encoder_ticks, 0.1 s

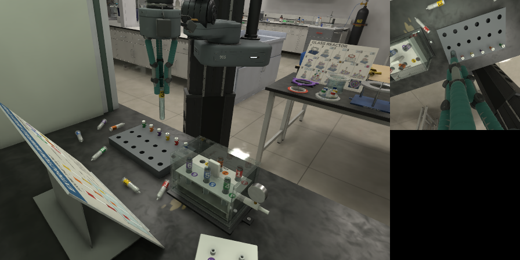R joints 53 -25 18 119 -14 51 -16, 424 -273 266, 0 0 -100, -43 -90 0, 15. Torso joints 865. Camera 1062 -300 485, -86 17 -48, 17 98 5
2654,1765,2249,3398,1893,2626,1863,15,865

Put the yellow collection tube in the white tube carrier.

2590,1752,2273,3359,1888,2644,1903,12,865
